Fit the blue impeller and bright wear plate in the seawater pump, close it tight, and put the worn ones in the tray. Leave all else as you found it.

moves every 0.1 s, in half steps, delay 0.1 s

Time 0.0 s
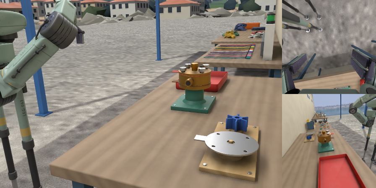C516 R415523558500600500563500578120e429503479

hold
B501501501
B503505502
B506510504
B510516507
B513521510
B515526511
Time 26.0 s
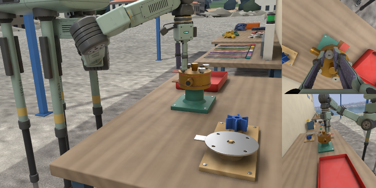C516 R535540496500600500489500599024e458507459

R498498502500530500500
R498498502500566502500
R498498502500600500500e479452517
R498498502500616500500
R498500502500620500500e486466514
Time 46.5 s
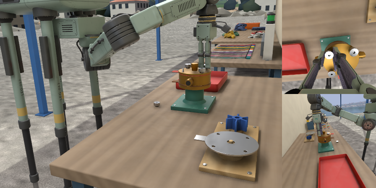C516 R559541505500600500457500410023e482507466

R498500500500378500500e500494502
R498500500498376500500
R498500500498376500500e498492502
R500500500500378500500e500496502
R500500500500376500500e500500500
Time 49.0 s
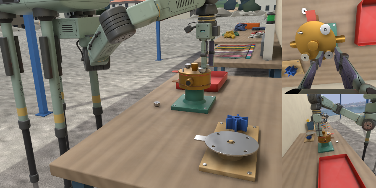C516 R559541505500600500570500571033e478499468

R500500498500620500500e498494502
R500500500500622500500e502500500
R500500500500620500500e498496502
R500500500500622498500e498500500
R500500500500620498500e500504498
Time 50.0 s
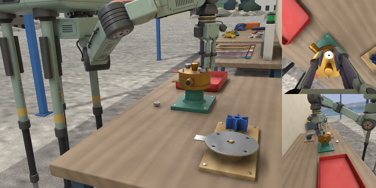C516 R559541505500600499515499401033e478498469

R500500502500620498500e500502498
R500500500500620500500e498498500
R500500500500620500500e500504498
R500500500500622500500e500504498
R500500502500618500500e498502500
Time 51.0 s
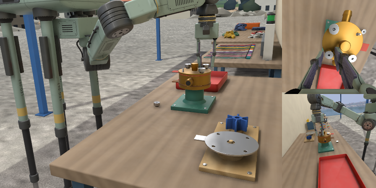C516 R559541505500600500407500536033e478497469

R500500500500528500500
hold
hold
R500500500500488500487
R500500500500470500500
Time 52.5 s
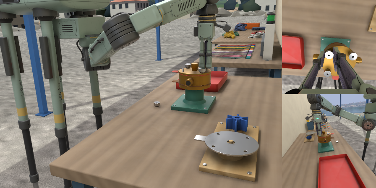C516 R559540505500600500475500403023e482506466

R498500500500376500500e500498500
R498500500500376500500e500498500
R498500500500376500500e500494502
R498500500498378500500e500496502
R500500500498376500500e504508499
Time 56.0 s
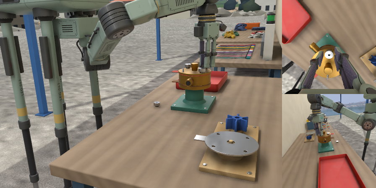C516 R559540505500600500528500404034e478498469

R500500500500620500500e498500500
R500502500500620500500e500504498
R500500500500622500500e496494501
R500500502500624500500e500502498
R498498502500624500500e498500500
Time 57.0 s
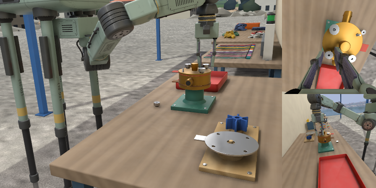C516 R559540505500600500406500535033e478498469

hold
R500500500500504500500
hold
hold
R500500500500488500487
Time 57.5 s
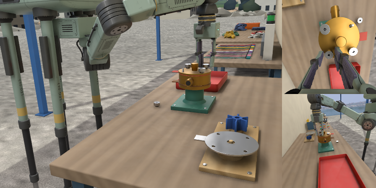C516 R559540505500600500416500555034e477495470

R500502500500470500500
R500500500500434500500e512530490
R500500502500400500500
R499500504500382500500
R498500502500378500500
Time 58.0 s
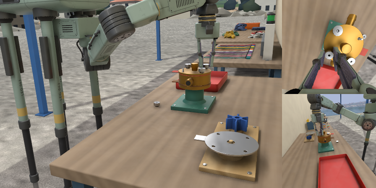C516 R559540505500600500400500502024e479500468

R498500502500378500495
R498500502500378502500e508516497
R498500502500378502500
R498500500500378500500e498498500
R498500500500376500500e498498500
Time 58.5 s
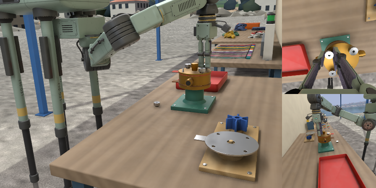C516 R559540505500600500454500411024e482507466

R498500500500380500500e498496500
R498500500500376500500e502502500
R498500500500380500500e498494502
R498498498498378500500e500500500
R498498498498380500500e498498500
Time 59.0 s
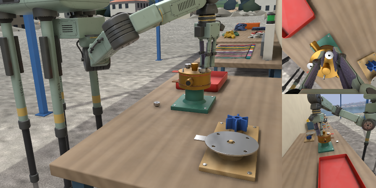C516 R559540505500600500568500427024e481506466

R500498498500380500500e500500500
R500498498500380500500e504502501
R500498498498378500500e500500500
R500498500498380500500e502496502
R500498500500378500500e500494502
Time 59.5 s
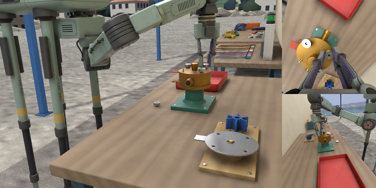C516 R559540505500600500598500518024e482506466

R502498500500378500500
R502498500500380500500e500500500
R502498500500378500500
R500498500500376500500e498494502
R500498500500384500500e498496502
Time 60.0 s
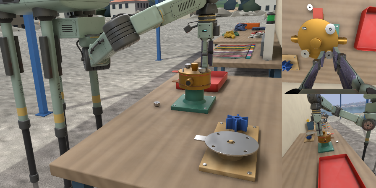C516 R559540505500600500528500596024e482507466

R500498502500428500500
R500498502500474500500
hold
hold
R500498502500512500510
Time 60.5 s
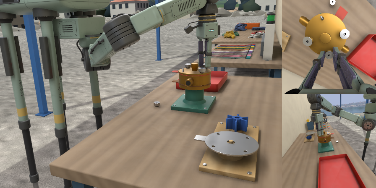C516 R559540505500600500485500599024e482507466

R500498502500528500500
R500498502500566500500
R500500500500600500500
R500500500500618500500e480458509
R500500500500620500500
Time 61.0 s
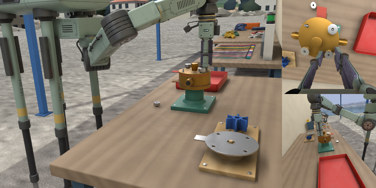C516 R559540505500600500549500587034e480501468

R500500500500622500500e489478507
R500500498500622500500e493492503
R500500498500622500500e500504498
R500500500500620500500
R500500502500620498500e496502497
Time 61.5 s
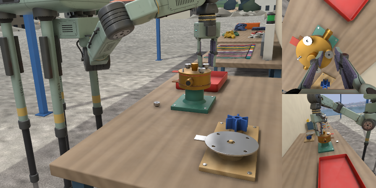C516 R559540505500600500600500505034e478498469

R500500500500622498500e500504498
R500500500500622500500e502506498
R500500500500620500500e500496502
R500500502500620500500e500498502
R500500500500620500500e500502498
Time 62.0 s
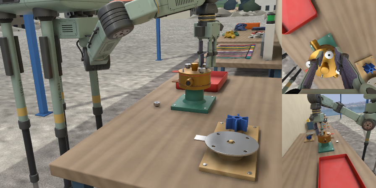C516 R559540505500600500539500408034e478497469

R500500500500622500500e500500500
R500500500500622500500e500504498
R500500500500620500500e500500500
R500500500500622500500e500504498
R500500500500622500500e498496502
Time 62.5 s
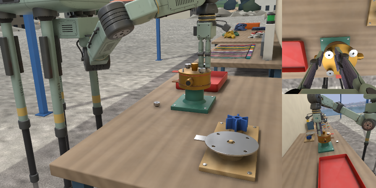C516 R559540505500600500443500418034e478498469

R500500500500624500500e498500500
R500500500500624500500e500500500
R500500500500622500500e500502498
R500500500500620500500e495490503
R500500500500614500500e498496502
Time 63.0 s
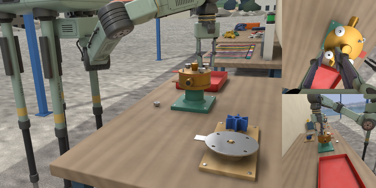C516 R559540505500600500401500514034e478498469

R500500500500574500500
R500500500500526500500
hold
hold
R500500500500488500486
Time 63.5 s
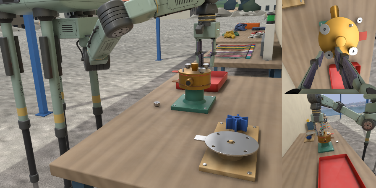C516 R559540505500600500417500556034e478496469

R500500500500472500500
R500500500500434500500e512530490
R500500500500400500500
R500500502500382500500
R500500502500378500500
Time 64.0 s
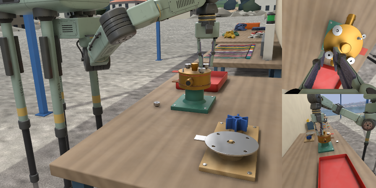C516 R559540505500600500400500503024e480502468

R500500502500378500495e509518495
R500500502500380500500e504508499
R498500502500378500500e502496502
R498500502500376502500e502502500
R498500502500378502500e498494502
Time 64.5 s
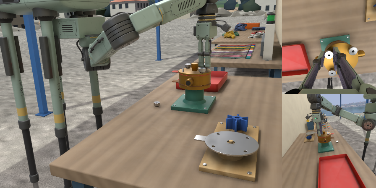C516 R559540505500600500453500412024e482506466

R498500500500376502500e500500500
R498500500500378500500e500500500
R498500500500380500500e500500500
R498500500500378502500e500500500
R498500500500378502500e500498500
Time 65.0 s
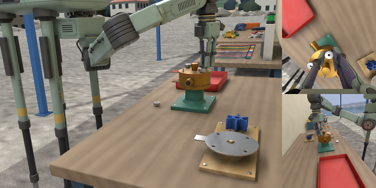C516 R559540505500600500560500420024e482506467

R498500500500380500500e498498500
R498500500500378500500e498500500
R498500500500376500500e504504501
R500500500500380500500e500500500
R500500500500378500500e502502500
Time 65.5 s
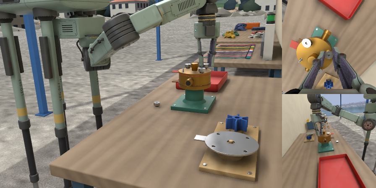C516 R559540505500600500598500518024e482506466

R500500500500378500500e498494502
R500500500500378500500
R500500500500378500500e500498500
R500500500500380500500e500500500
R500500500500386500500
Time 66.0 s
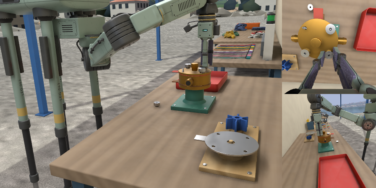C516 R559540505500600500527500596024e482507466

R500500500500426500500
R500500500500472500500
hold
hold
R500500500500510500510
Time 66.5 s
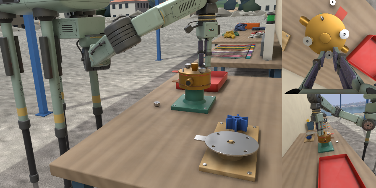C516 R559540505500600500484500599024e483509466

R500500500500528500500
R500500500500566500500
R500500500500600500500
R500498500498616500500
R500500500500620500500e482456512
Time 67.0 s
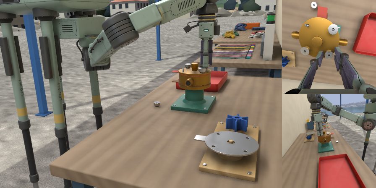C516 R559540505500600500538500592034e481505467

R500500500500622500500
R500500500500620500500e489474508
R500500500500622500500e493488503
R500500500500622500500e500504498
R500500500500620500500e498504498
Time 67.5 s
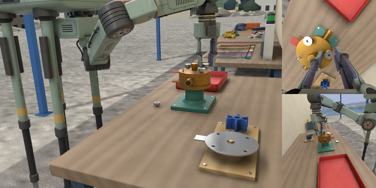C516 R559540505499600500600501506034e478497469

R500500500500622498500e500506498
R500500500500620500500e496496501
R500500500500618500500e500500500
R500500500500622500500e500502498
R500500500500620500500e498502498
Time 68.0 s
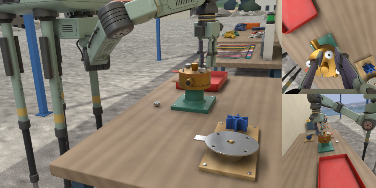C516 R559540505500600500550500413034e478497469

R500500500500624500500e502504498
R500500500500622500500e500496502
R500502500500622500500e500500500
R500500500500620500500e498496502
R500500502500620500500e502504498
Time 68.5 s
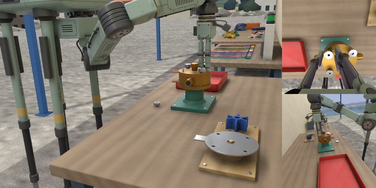C516 R559540505500600500444500417034e478498469

R498500502500622500500e500500500
R500502500500620500500e500502500
R500500498500624500500e498496502
R500500500500622500500e500498500
R500500500500614500500
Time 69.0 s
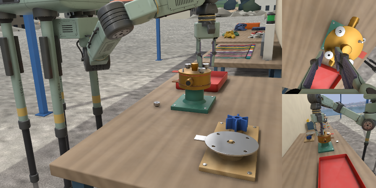C516 R559540505500600500401500515034e478498469

R500500502500570500500
R500498500500528500500
R500500500
hold
R500500500500496500486
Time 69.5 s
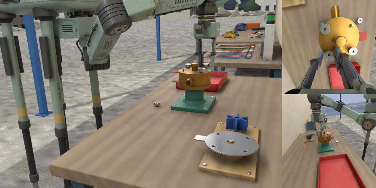C516 R559540505500600500416500555034e477495470

R500500500500488500500
R500500500500472500500
R500500500500436500500e512530490
R500500502500398500500
R500500502500382500500
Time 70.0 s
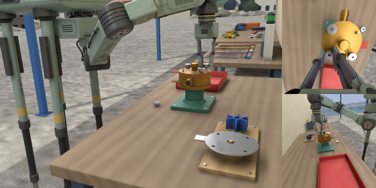C516 R559540505500600500403500523024e478497469

R498498502500380500500
R498498502500378502500
R498498502500376502500e508516497
R498498502500380500500
R498498500500378500500e498496500
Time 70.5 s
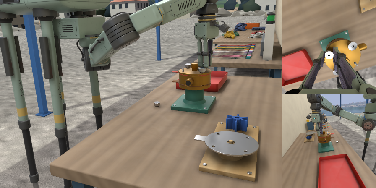C516 R559540505500600500435500424024e482506467

R498498500500378502500e500498500
R498496500500380502500e497488504
R498496500500378502500
R498496500500380500500e500500500
R498496500500380500500e498498500
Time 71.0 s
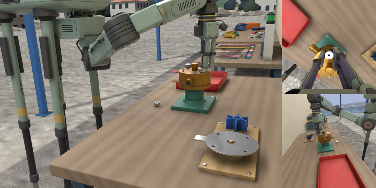C516 R559540505500600500541500409024e482506467

R498496500500380500500e498492502
R500496500500378500500e500500500
R500494498500376500500e502504500
R500494498500378500500e500496502
R500494500500378500500e500498500
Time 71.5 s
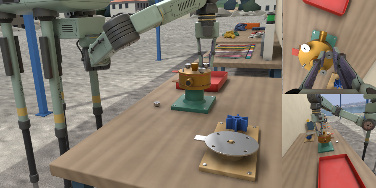C516 R559540505500600500600500496024e482506466

R500494500500378500500e498494502
R500494500500378500500e500496502
R500494500500380498500e498494502
R500492500500380498500
R500492500500378500500e500496502
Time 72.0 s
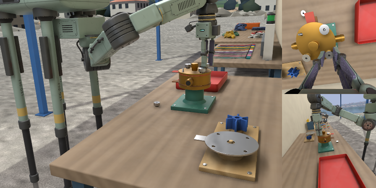C516 R559539505500600500548500588024e481506467

R500500500500386500500e502500500
R500500500500430500500
R500500500500472500500
hold
hold
